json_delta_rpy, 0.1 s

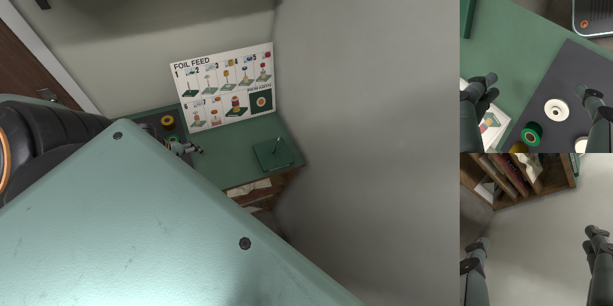R 164 -184 28, 77 36 -52, 57 -2 82, 126, tips 0 -75 146, 12 74 147, -12 74 147. L 275 378 108, 34 -17 -93, -93 12 -36, 105, tips 0 62 146, 12 -61 147, -12 -61 147. Base. Head 39 61. Camera 99 42 822, 37 30 -88, 63 -78 0

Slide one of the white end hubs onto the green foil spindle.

{"right": {"position": {"x": 0.3, "y": 0.0, "z": -0.1}}, "left": {"position": {"x": -3.2, "y": 19.7, "z": -3.0}, "rotation": {"roll": 2.2, "pitch": 4.8, "yaw": 1.9}, "grip": 0.72, "thumb": {"thumb_x": 0.0, "thumb_y": -1.3, "thumb_z": 0.0}, "index": {"index_x": 0.0, "index_y": 3.0, "index_z": 0.0}, "middle": {"middle_x": 0.0, "middle_y": 2.9, "middle_z": -0.1}}}
